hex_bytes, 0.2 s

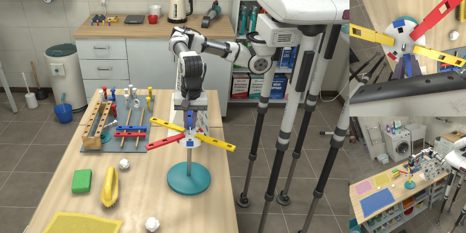R 48 644 888, -1 100 0, -100 -1 2, 17. Base. Camera 1741, 0 57 82, 100 1 0

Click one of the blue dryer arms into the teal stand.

7FF7FB7D9800800800FFF800800800
